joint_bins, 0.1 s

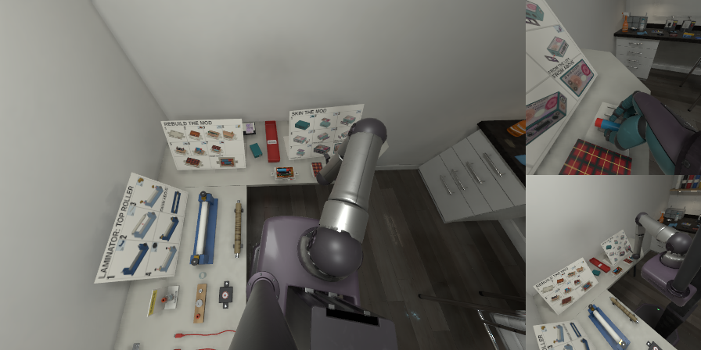R joints 16 85 4 92 29 -49 43, 573 -158 841, 56 12 -82, 21 -98 0, 6, tips 15 31 124, 16 61 125, 7 44 68, -10 40 60, -21 40 55. Torso joints 905. Base. Camera 6 163 1770, 44 7 -89, 16 -99 0

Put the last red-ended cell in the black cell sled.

128 125 128 130 128 128 128 0 128 128 128 128 128 128 128 128 128 128 128 128 128 128 128 128 128 128 128
